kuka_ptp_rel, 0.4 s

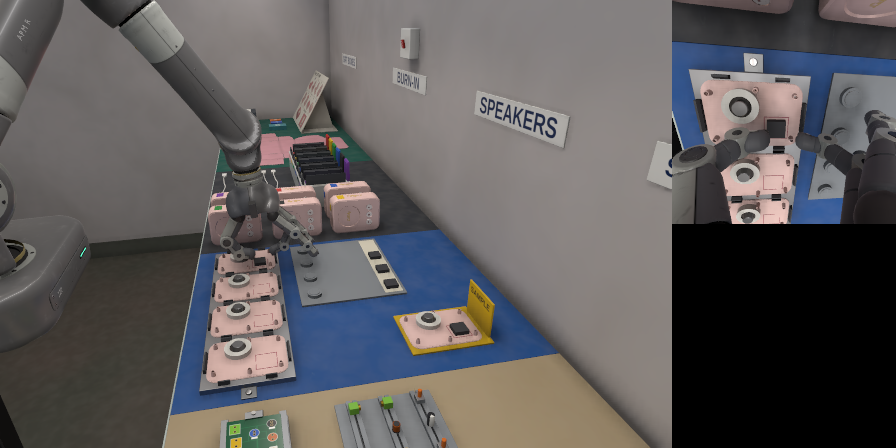R joints -60 35 -31 119 21 34 3, 470 258 833, 9 0 -100, 99 -5 9, 30, tips 0 -29 157, 30 109 169, 0 24 159, -30 110 168. Torso joints 731. Base. Camera 419 -644 1307, 22 89 -41, 97 -25 -2

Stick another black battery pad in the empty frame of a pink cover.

PTP_REL {A1 8.45, A2 5.50, A3 0.37, A4 -13.42, A5 -3.93, A6 9.21, A7 -5.03}
GRIP(29.8)
SET_thumb({thumb_x 0.0, thumb_y 1.1, thumb_z 0.0})
SET_index({index_x 0.0, index_y 10.9, index_z -8.5})
SET_middle({middle_x 0.0, middle_y 0.8, middle_z 1.0})
SET_ring({ring_x 0.0, ring_y 10.2, ring_z -8.3})
